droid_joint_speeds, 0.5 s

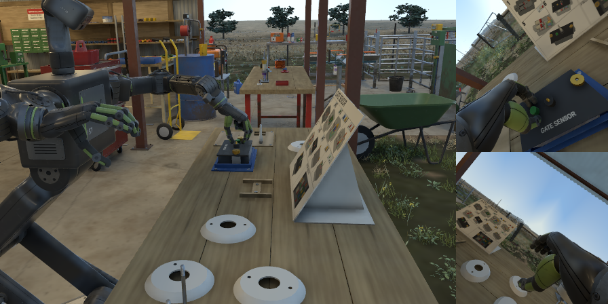R joints 56 140 -68 135 -136 -20 -120, 329 -400 245, 67 19 -71, 69 19 70, 70, tips 15 5 125, 21 89 126, 4 89 125, -12 90 122, -27 91 108. L joints 77 74 -77 118 59 -65 50, 481 316 62, 3 -1 -100, -100 0 -3, 25, tips 15 -27 124, 24 -66 125, 6 -67 125, -10 -40 62, -21 -40 57. Torso joints 309. Base. Camera 640 -1142 460, -13 95 -29, 99 12 -3

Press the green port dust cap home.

[0.00, 0.00, 0.00, 0.00, 0.00, 0.00, 0.00, 0.28, 0.000, 0.000, 0.000, 0.000, 0.000, 0.000, 0.000, 0.000, 0.000, 0.000, 0.000, 0.000, 0.000, 0.000, 0.000, 0.02, 0.00, 0.02, 0.01, 0.03, -0.03, -0.01, 0.75, 0.000, 0.000, 0.000, 0.000, 0.000, 0.000, 0.000, 0.000, 0.000, 0.000, 0.001, 0.008, -0.001, 0.000, 0.003, 0.000, 0.000, 0.000, 0.000]
